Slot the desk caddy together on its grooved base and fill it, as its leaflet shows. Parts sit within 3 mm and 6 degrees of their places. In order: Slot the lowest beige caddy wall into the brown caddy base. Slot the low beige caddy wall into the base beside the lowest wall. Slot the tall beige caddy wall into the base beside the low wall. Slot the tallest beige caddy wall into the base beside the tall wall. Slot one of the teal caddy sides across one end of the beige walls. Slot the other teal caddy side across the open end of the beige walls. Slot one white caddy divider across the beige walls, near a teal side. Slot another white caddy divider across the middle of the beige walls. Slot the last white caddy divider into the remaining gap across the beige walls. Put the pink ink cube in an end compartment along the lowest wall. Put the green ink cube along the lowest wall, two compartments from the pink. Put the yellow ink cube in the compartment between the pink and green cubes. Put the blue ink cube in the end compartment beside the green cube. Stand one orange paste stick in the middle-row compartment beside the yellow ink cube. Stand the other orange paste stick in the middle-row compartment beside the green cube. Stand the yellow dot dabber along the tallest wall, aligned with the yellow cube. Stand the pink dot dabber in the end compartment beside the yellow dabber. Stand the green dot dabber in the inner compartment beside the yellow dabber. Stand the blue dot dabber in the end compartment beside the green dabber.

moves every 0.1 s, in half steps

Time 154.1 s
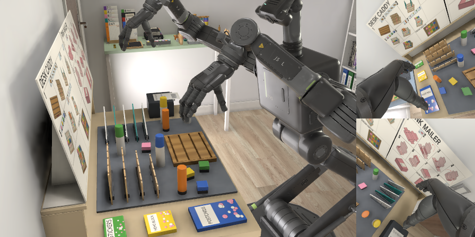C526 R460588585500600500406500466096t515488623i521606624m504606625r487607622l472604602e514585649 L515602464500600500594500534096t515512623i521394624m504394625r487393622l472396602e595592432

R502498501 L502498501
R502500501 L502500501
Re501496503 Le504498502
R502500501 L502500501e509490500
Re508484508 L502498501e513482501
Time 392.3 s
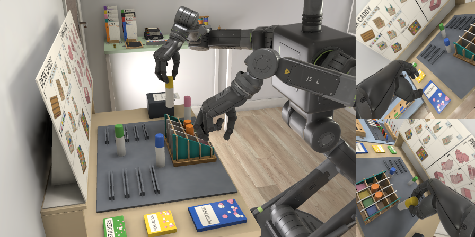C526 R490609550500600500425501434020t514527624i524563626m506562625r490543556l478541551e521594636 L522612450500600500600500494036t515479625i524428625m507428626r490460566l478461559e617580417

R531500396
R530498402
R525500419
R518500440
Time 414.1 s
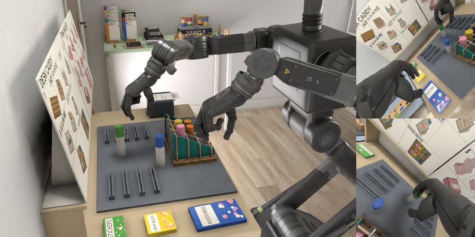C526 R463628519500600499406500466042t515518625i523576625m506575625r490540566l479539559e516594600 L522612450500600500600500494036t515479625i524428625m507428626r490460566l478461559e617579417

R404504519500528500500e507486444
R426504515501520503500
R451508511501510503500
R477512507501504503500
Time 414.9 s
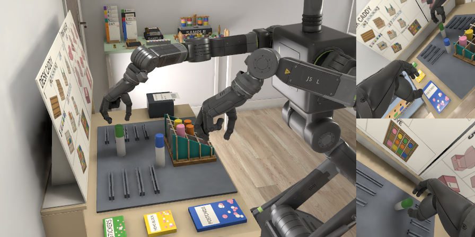C526 R446634522500600500402500480042t515518625i523576625m506575625r490540566l479539559e518594590 L522612450500600500600500494036t515479625i524428625m507428626r490460566l478461559e617580417

R502504501
hold
R503498503
hold
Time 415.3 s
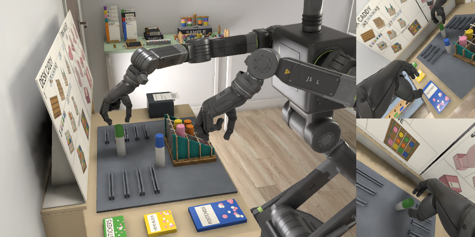C526 R446635522500600500402500480042t515518625i523576625m506575625r490540566l479539559e518594590 L522612450500600500600500494036t515479625i524428625m507428626r490460566l478461559e617580417

hold
R501508503
R499520502
R499530502
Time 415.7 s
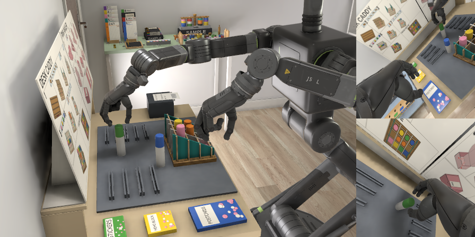C526 R446637522500600500402500480042t515518625i523576625m506575625r490540566l479539559e518595590 L522612450500600500600500494036t515479625i524428625m507428626r490460566l478461559e617580417

R502528501t500504500i500498500m500498500
R504518502t500506500i500496500m500495500
R504508502t500506500i500496500
R501500503t500505500i500496500m500495500
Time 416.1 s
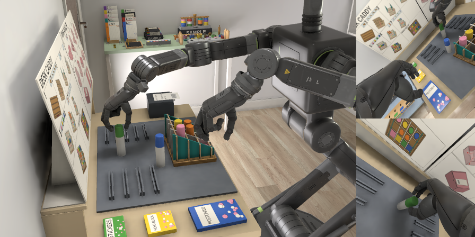C526 R446642522500600500402500480033t515523625i523572625m506571625r490540566l479539559e518598590 L522612450500600500600500494036t515479625i524428625m507428626r490460566l478461559e617580417

Rt500505500i500496500m500495500
Rt500505500i500496500m500495500
Rt500505500i500496500m500495500
Rt500500499i500496500m500500501
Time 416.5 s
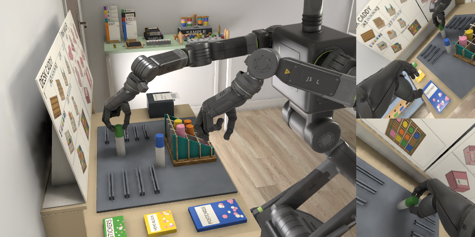C526 R446642522500600500402500480024t515528625i523568625m506566625r490540566l479539559e518598590 L522612450500600500600500494036t515479625i524428625m507428626r490460566l478461559e617580417

Ri500495500m500501500
Rt501510497i500497499m500496498r500500499
Rt502519495i499495498m500492497r500500497l501501498
Rt501515497i499496499m500494498
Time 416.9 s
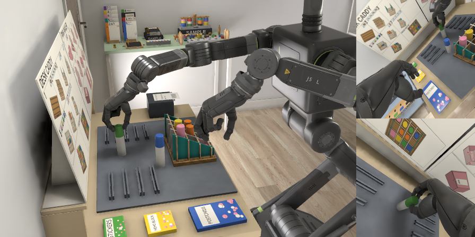C526 R446642522500600500402500480022t515529624i524567625m506565625r490540565l479539559e518598590 L522612450500600500600500494036t515479625i524428625m507428626r490460566l478461559e617580417

Rt501515496i499493498m500493497r500500497l501500497
Rt501515496i499492498m499492497r500500497l500500498
Rr500500497l500500498
R501494503r500500497l500500498
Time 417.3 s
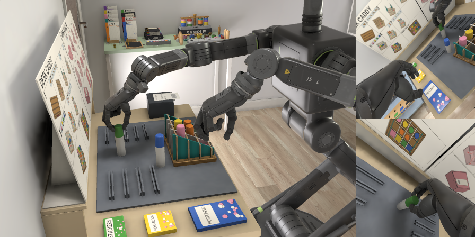C526 R446642522500600500402500480021t515530624i524567625m506565625r490540561l479540555e518598590 L522612450500600500600500494036t515479625i524428625m507428626r490460566l478461559e617580417

R501486503m500492497r500501497l501501498
R503472503
R503454503r500501498l500501498
R503436503
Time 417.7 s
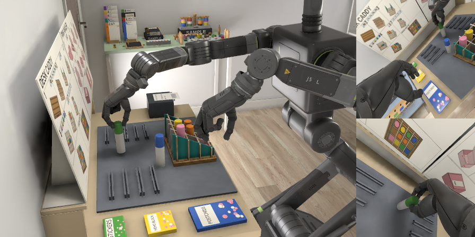C526 R446637522500600500402500480021t515530624i524567625m506565625r490541558l479541553e518596590 L522612450500600500600500494036t515479625i524428625m507428626r490460566l478461559e617580417

R501424503
R502422501t501516495i499491497r500501499l500501499
R502436501t501518494i499490497m500490496
R503456503t501520493i499489497r500501499e504474495
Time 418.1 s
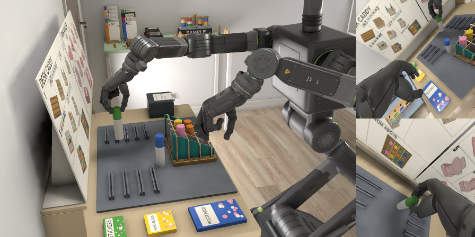C526 R446623522500600500402500480020t515530624i524566625m506565625r490542557l478542552e518589589 L522612450500600500600500494036t515479625i524428625m507428626r490460566l478461559e617580417

R505462504t502522493m500489496r499501499e502472496
R508448506i498489497m500491497
R526432509t503521493i497488496
R551424514
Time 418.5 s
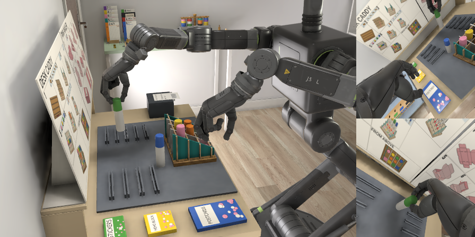C526 R448614522500600500402500480019t514531624i524567625m506563624r490542556l478542551e518583590 L522612450500600500600500494036t515479625i524428625m507428626r490460566l478461559e617580417

R577436519498500499500
R599456524
R612480528e492502568
R617494527e495504561
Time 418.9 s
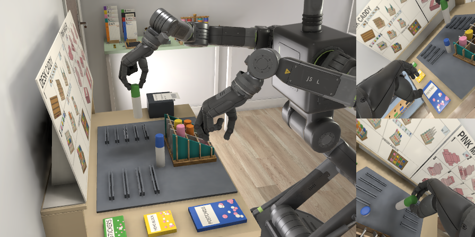C526 R465605526499600499402499480019t514531624i524567625m506562624r489542556l478542551e516581602 L522612450500600500600500494036t515479625i524428625m507428626r490460566l478461559e617580417

R618500526
R619502526
R608504523
R590508520
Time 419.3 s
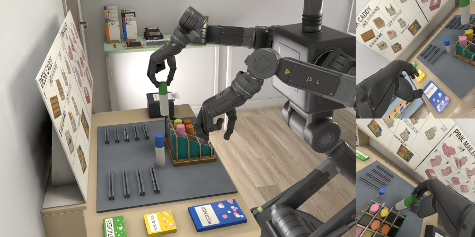C526 R488605530499600499402499480019t514531624i524567625m506562624r489542556l478542551e516583611 L522612450500600500600500494036t515479625i524428625m507428626r490460566l478461559e617580417

R560514513
R529518508
R511520505t504520493i498486496m500493497
R504524502
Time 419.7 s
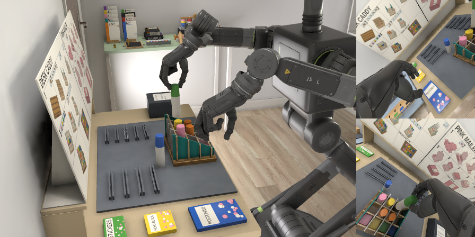C526 R495609532500600499402500480019t515531624i524567625m506562624r489542556l478542551e516585613 L522612450500600500600500494036t515479625i524428625m507428626r490460566l478461559e617580417

R504522502
hold
hold
R501496503
hold
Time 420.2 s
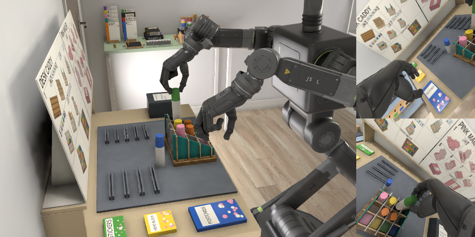C526 R495612532500600500402500480019t515531624i524567625m506562624r489542556l478542551e516587613 L522612450500600500600500494036t515479625i524428625m507428626r490460566l478461559e617580417

hold
R504500506500500504500
R505504509499500508500e501496507
R505510509
R504514506
